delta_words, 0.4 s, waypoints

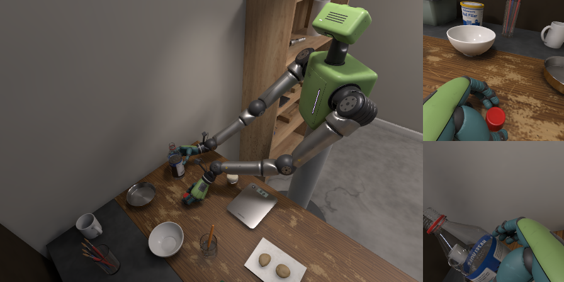R -236 895 858, -51 7 -86, -86 -1 51, 88, tips 15 -4 124, 21 98 125, 4 99 125, -12 99 122, -28 102 104. L -180 994 691, -65 74 17, 25 0 97, 42, tips 15 -18 124, 24 -76 125, 7 -75 124, -10 -40 66, -22 -39 60. Camera 1012, -3 67 74, 100 5 0

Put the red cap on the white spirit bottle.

R down 1 tipaway 0 close 18t500510500i500491500m500492500r500492500l500499500 L right 1 down 4 tipaway 0 close 12t500494500i500508500m500506500r500500499l500500500
